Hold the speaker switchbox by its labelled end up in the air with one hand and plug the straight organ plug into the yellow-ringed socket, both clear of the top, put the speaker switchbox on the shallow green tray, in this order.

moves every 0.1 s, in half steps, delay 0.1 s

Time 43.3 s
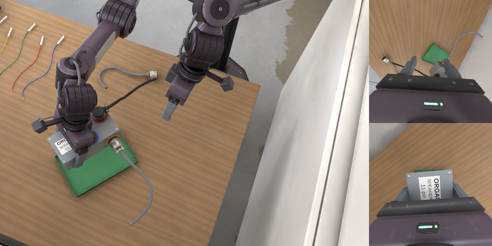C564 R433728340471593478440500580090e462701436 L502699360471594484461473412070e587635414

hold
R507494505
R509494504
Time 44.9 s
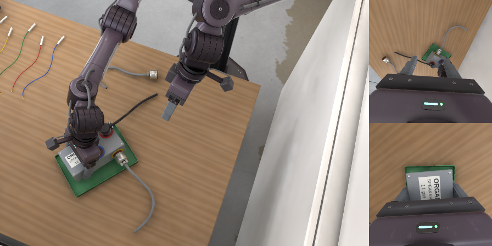C564 R434756340472594479440500580090e462712440 L502699360471594484461473412070e587635414

R505514505
R504506507
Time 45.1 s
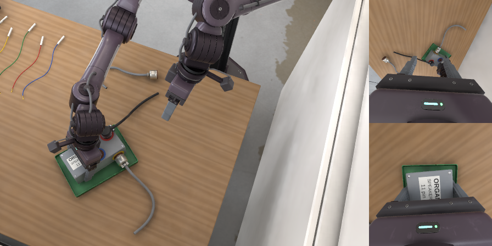C564 R434759340472594479440500580090e462712440 L502699360471594484461473412070e587635414

hold
hold
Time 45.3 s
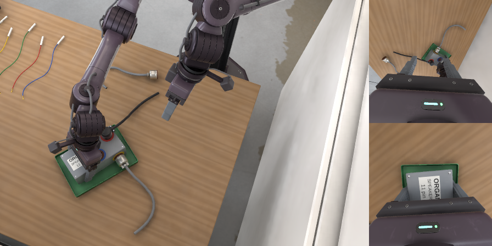C564 R434759340472594479440500580090e462712440 L502699360471594483461473412070e587635414

hold
R503494503
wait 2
